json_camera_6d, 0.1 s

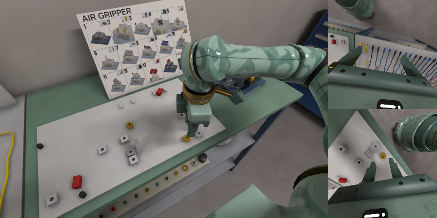R 74 48 456, -1 66 75, 4 75 -66, 37. L -447 215 70, 0 66 75, -88 36 -32, 110. Base. Head -29 49. Camera 1317, 0 -66 -75
{"right": {"position": [0.074, 0.048, 0.456], "rotation": [0.999, -0.026, 0.033, 0.041, 0.753, -0.657], "gripper": 0.037}, "left": {"position": [-0.447, 0.215, 0.070], "rotation": [0.478, 0.661, -0.578, -0.878, 0.357, -0.319], "gripper": 0.110}, "base": [0.000, 0.000, 0.000], "head": [-0.498, 0.850]}

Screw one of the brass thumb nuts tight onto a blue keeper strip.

{"right": {"position": [0.074, 0.051, 0.459], "rotation": [0.999, -0.025, 0.033, 0.041, 0.753, -0.657], "gripper": 0.037}, "left": {"position": [-0.447, 0.215, 0.070], "rotation": [0.478, 0.661, -0.578, -0.878, 0.357, -0.319], "gripper": 0.110}, "base": [0.000, 0.000, 0.000], "head": [-0.498, 0.850]}
